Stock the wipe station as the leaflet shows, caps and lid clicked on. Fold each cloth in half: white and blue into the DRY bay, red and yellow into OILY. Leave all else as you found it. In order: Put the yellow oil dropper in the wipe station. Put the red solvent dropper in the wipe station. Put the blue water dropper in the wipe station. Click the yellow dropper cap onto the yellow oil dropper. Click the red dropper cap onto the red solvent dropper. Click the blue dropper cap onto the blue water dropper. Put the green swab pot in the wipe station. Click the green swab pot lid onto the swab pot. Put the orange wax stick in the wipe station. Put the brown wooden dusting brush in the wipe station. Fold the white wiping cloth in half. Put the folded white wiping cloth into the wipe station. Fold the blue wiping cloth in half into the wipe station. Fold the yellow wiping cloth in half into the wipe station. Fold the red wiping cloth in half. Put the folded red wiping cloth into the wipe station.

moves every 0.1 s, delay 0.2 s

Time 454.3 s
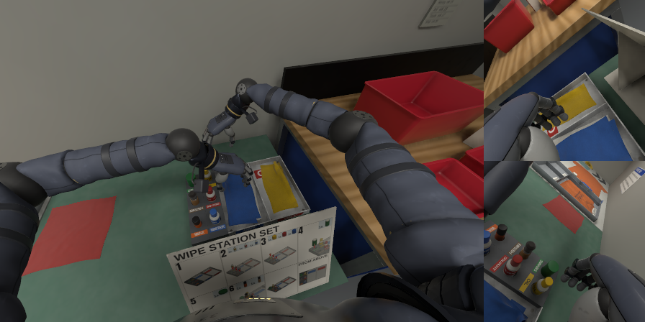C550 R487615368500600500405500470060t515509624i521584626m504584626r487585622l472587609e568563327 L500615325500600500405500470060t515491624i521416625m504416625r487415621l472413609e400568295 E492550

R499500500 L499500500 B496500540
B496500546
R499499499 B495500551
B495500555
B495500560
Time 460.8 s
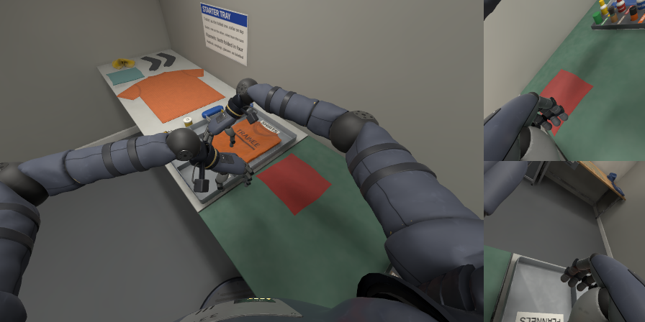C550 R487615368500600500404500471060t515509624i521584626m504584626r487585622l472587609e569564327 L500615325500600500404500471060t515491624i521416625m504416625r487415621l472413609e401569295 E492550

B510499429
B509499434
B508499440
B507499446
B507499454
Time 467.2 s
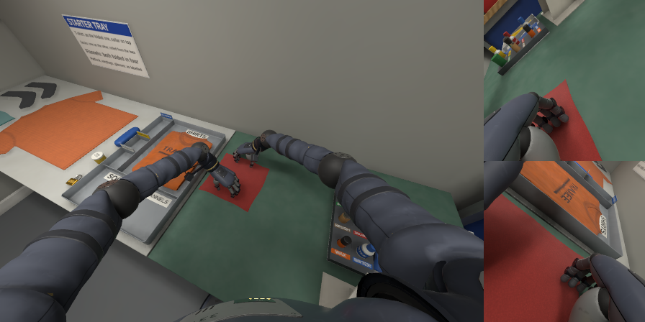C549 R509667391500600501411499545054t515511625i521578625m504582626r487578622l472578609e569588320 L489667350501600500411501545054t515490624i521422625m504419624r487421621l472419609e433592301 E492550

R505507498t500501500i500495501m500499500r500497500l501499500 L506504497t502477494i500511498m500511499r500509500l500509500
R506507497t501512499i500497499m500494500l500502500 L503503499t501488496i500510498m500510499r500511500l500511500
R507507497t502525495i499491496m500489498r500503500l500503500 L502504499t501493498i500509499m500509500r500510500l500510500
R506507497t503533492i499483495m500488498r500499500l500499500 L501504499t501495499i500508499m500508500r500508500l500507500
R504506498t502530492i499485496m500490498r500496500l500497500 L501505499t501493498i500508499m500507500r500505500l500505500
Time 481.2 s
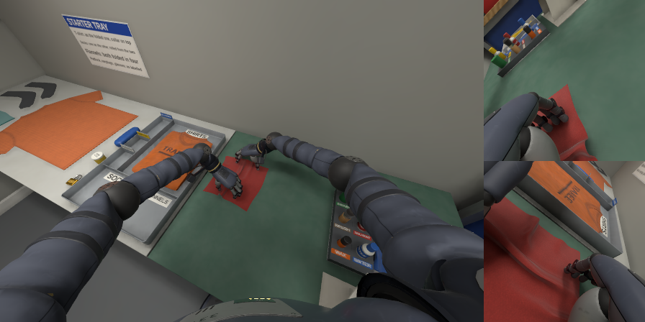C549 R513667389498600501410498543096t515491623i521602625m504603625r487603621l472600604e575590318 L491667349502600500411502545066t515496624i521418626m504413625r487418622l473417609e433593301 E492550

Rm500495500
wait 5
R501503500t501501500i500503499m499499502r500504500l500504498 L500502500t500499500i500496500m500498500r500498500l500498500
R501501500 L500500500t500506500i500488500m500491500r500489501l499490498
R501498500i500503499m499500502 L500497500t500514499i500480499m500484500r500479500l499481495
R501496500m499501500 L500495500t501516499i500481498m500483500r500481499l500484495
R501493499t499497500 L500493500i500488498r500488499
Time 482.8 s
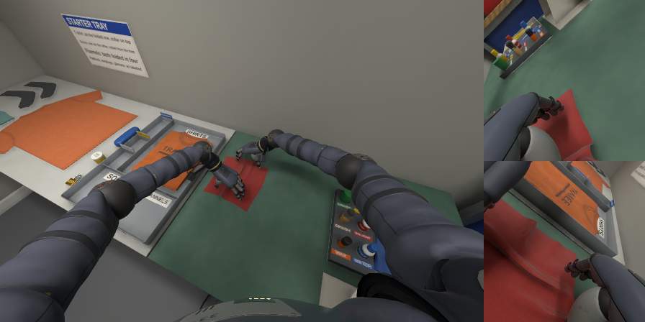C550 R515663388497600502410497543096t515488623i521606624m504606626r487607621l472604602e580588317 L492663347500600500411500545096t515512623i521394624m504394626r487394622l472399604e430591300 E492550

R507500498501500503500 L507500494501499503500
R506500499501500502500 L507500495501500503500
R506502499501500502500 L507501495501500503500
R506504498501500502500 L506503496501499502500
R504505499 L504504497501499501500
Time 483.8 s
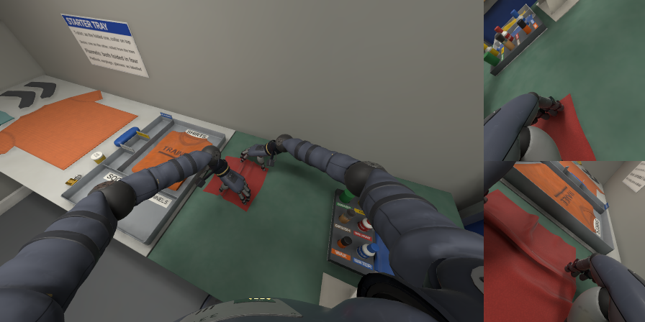C550 R520666387492600504410491543096t515488623i521606624m504606626r487607621l472604602e584591314 L497665343493600503410492543096t515512623i521394624m504394626r487393622l472399604e430592300 E492550

hold
hold
hold
R500500499
hold
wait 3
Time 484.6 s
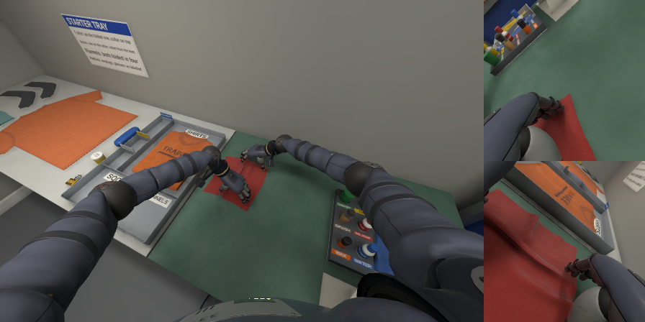C550 R520666387492600504410491543096t515488623i521606624m504606626r487607621l472604602e585591314 L497666343493600503410492543096t515512623i521394624m504394626r487393622l472399604e430592300 E492550

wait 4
L500501500
R500501500 L500502500
R500503500 L500502500
R500504500t501499500
R500505500 L500502500
L500503500
R501504499500500501500
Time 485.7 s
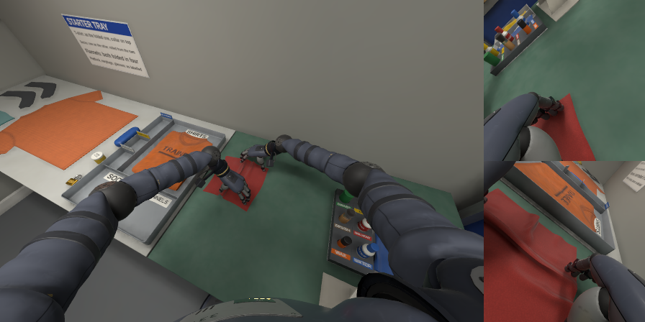C549 R519667387492600504410491543096t515486623i521606624m504606626r487607621l472604602e584592315 L497666344494600503410493543096t515512623i521394624m504394625r487393622l472399604e431592300 E492550

Rt501502501
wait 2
R502504499
Rt502502501
Rt502502501
R501504500
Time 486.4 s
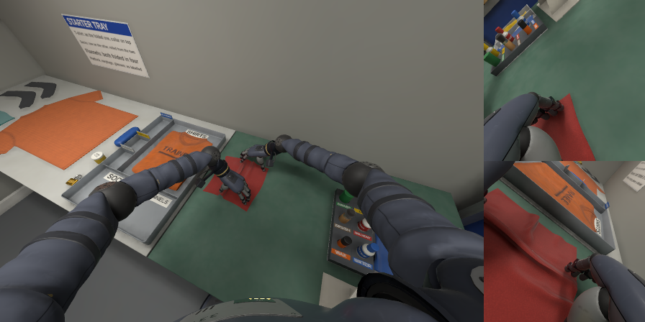C549 R520666387492600504410491543096t515487623i521606624m504606626r487607621l472604602e584592315 L497666344494600503410493543096t515512623i521394624m504394625r487393622l472399604e431592300 E492550

hold
Lm499500500
hold
hold
hold
Rt501502501
hold
Rt501503501
Lm500499501
hold
R500504499
Lm500499500
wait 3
Rt502504501
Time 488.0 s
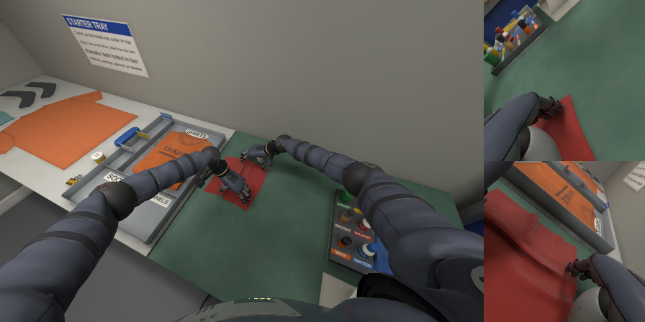C549 R519666387492600504410491543096t515487623i521606624m504606626r487607621l472604602e584592315 L497666344494600503410493543096t515512623i521394624m504394625r487393622l472399604e431592300 E492550

hold
hold
Lm500499500
hold
hold
Rt502505502
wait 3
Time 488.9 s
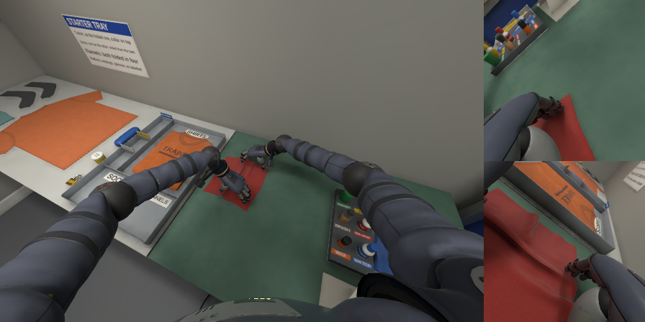C549 R520666387492600504410491543096t515487623i521606624m504606626r487607621l472604602e584592315 L497666344494600503410493543096t515512623i521394624m504394625r487393622l472398604e431592300 E492550

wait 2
R501504499 L501502500
R503504498 L503503499
R505505497 L505503498
R506505497 L506503498
R507505497 L508503497m500496500
R508505496t502499500 L508504497m500493500
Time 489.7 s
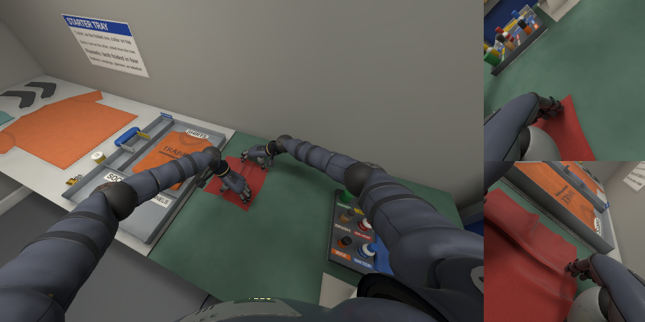C549 R521666387492600504410491543096t515491624i521606624m504606626r487607621l472604602e586592314 L498666343494600503410493543096t515512623i521394624m504397625r487393622l472398604e432593300 E492550

R508506496t501497499 L508504497m500491500
R508506496t501494498 L509504496m500488499
R509506496t501491498 L510504496m499486499
R509506496t501488497 L510504496m499484498
R509506496t501486496 L509504496m499483498
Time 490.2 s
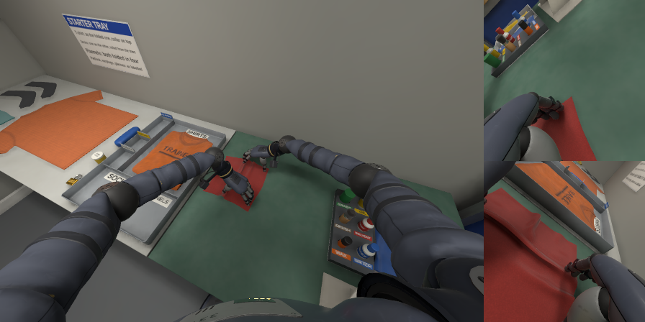C549 R523666386492600504410491543093t515498625i521606624m504606626r487607621l472604602e589592313 L501666342494600504410493543096t516512623i521394624m505401626r487393622l472398604e433593300 E492550

R510506497t501487496 L509504496500501502500m499483497
R510506497t501487495 L509504496m499485497
R509505496 L509504496m499486497
R508505496t500491496 L509504496m500489498
R508504497 L509503495
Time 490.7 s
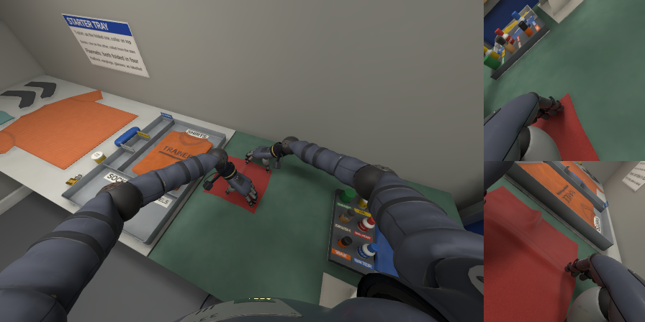C550 R526666384492600504410491543096t516488623i521606624m504606626r487607621l472604602e592592312 L505666341494600504410493543096t516512623i521394624m504392625r487393622l472398603e435593300 E492550

R507504497t501496499 L508503495m500492499
R506504497t501499500 L507504496m500494499
R506504497t499500500 L506504497m500496499
R505505498t501500500
Rt502499500 Lm500495499
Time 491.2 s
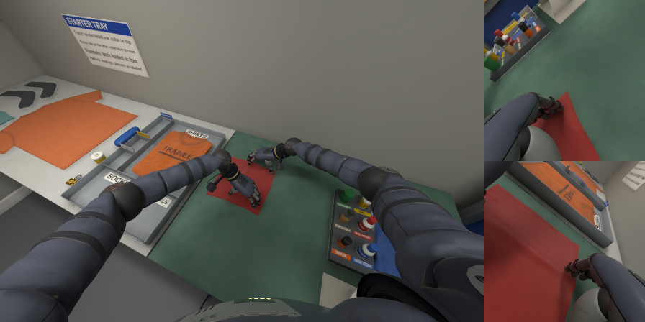C549 R529667383492600504410491543096t516485622i521606624m504606626r487607621l472604602e594592311 L507666340494600504410493543096t515512623i521394624m504390625r487393622l472397603e436594300 E492550

Rt502499500 Lm501495499
Rt502500500 Lm501495499
Rt500500499 Lm501496499
hold
Rt499501500 Lm500496500
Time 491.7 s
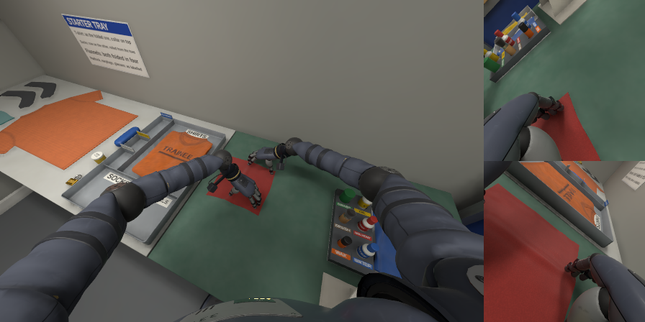C549 R529667383492600504410491543096t517486623i521606624m504606626r487607621l472604602e594592311 L508666339494600504410493543096t515512623i521394624m504392625r487393622l472397603e436594300 E492550

Rt502501501
Rt503502501 Lm500496500
Rt504503501 Lm501496500
Rt502503500 Lm501497500
Rt501504501
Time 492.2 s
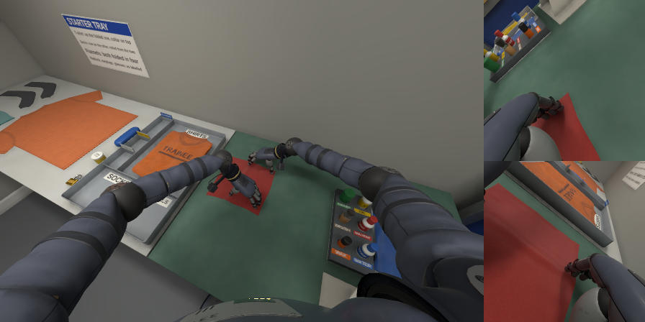C549 R529667383492600504410491543096t517487622i521606624m504606626r487607621l472604602e594592311 L508666339494600504410493543096t515512623i521394624m504392625r487393622l472397603e436594300 E492550

hold
Rt501504501
Rt502505501
hold
Rt501503500 Lm501497500
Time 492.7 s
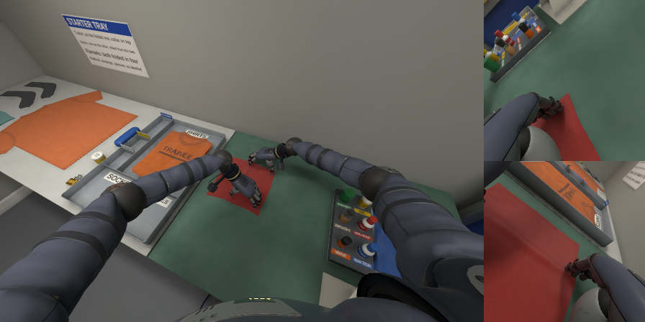C549 R529667383492600504410491543096t517488622i521606624m504606626r487607621l472604602e594592311 L508666339494600504410493543096t515512623i521394624m504393625r487393622l472397603e436594300 E492550

Rt501503500
hold
Rt501504501
hold
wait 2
Rt500505501 Lm500497500
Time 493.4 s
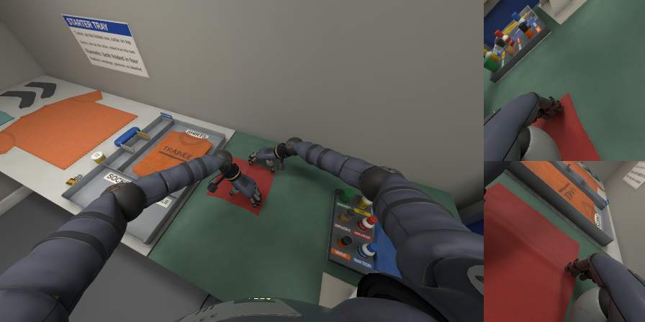C549 R530667383493600504410492543096t518488622i521606624m504606626r487607621l472604602e593592311 L508666339494600504410493543096t515512623i521394624m504393625r487393622l472397603e436594300 E492550

hold
hold
Rt500504501
hold
Rt499504501
hold
Rt499505501
Lm501498500
Rt499505501
Lm501498501
Rt498505501
hold
Lm501497500
hold
Rt498505501
hold
Rt497505501
hold
Lm501497499
hold
hold
Rt497505501
hold
Rt496505501
hold
hold
Lm501498501
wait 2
Rt496505500
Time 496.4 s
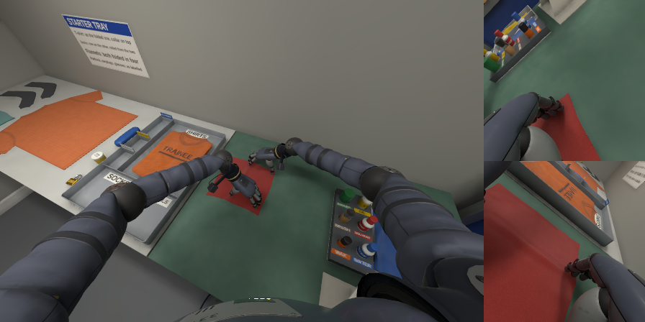C549 R529667383493600504410492544096t516488622i521606624m504606626r487607621l472604602e593592311 L508666340494600504410493543096t515512623i521394624m504394626r487393622l472397603e436594301 E492550

hold
hold
hold
Rt495504501
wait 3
Lm502497499
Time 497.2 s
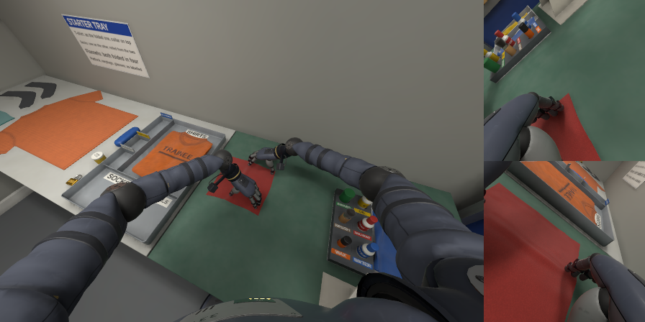C549 R529667383493600504410492544096t515487622i521606624m504606626r487607621l472604602e594592311 L508666339494600504410493543096t515512623i521394624m504394626r487393622l472397603e436594301 E492550

hold
hold
L501504499
L500504499
hold
hold
Lm501498501
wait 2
Rt495505500
Lm501497500
hold
Rt495505501
hold
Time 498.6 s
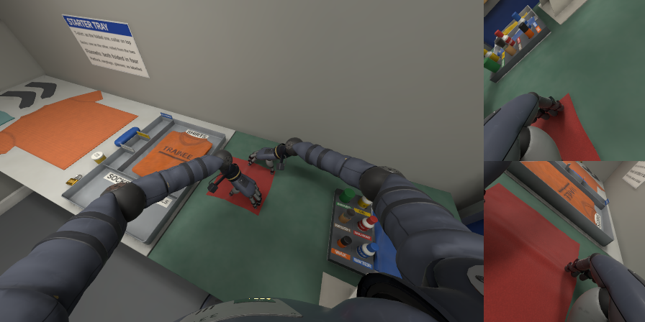C549 R529667383493600504411492544096t515489622i521606624m504606626r487607621l472604602e594591311 L508666340494600504410493543096t515512623i521394624m504394625r487393622l472397603e436594301 E492550

hold
hold
hold
hold
hold
hold
hold
hold
Lm502497500
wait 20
Rt495505501
hold
hold
hold
hold
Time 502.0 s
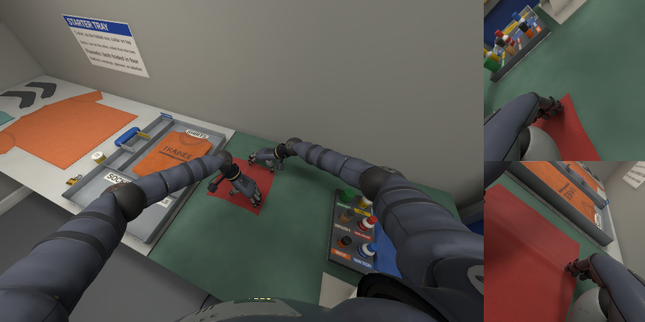C549 R529667383492600504411492544096t515488622i521606624m504606626r487607621l472604602e594592311 L508666339494600504410493543096t515512623i521394624m504393625r487393622l472397603e436594300 E492550

R501503500t498513503i500496501m500496499r500495500l500497502 L500502499t500491502i500508502m501503500r500504500l500504502
R501500500t500520502i500488501m500488499r500487500l500491505 L500500499t500483501i500516501m500512500r500512500l500510505
R501497501t500518502i500488501m500489500 L500497500i500515501r500512500l500510505
R499495501i500488500m500487500r500488500l500491504 L499495501t499488500i500511500m500512500r500512500l500511503
R497493500t501509500i500489500m500487501r500488500l500491503 L498494501i500504500m500512500r500512500l500506502
R497493500i500491500m500489500r500494500l500491502 L497494501500500500500t500494500i500504500m500512500r500510500l500505501
